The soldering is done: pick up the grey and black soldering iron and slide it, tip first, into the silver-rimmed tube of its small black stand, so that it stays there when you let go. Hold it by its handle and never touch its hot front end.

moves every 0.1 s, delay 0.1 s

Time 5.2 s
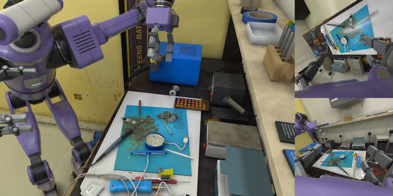C535 R432584370597512521514541410128e339654354 L506597438490589455542544579128e502580536

L481520463510533485500e522483449
L480521464509533487500
L478522466508533489500
L477522469508532490500
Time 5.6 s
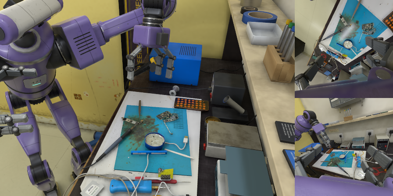C535 R432585370597512521514541410128e339654354 L497606421492596475584520550128e511574513

L476522472507531491500
L475522474506530492500e506499452
L476522477506529494500e504503453
L476522479506527495500e502504457
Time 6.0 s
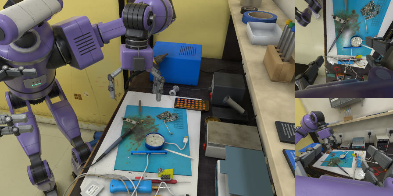C535 R432584370597512521514541410128e339654354 L487616409496599489600505506128e514573491

L476519481505525496500e500505460
L477518485505523497500e498504464
L479517487504520497500e497506467
L480515489503518498500
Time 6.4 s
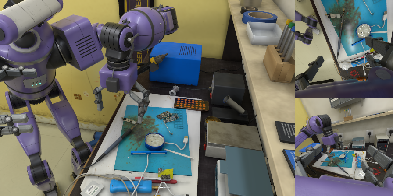C535 R432584369597512521514541410128e339654354 L477625401500600499595500469128e514575474

L482513491503516499500
L485511493502513499500
L488509495502510499500
L491506496501508499500e498505488
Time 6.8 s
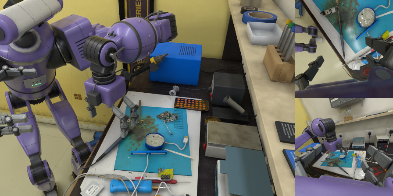C535 R432584369597512521514541410128e339654354 L469630397502600503586500448128e512576465

L495504497501505500500e499506492
L497502499
hold
hold
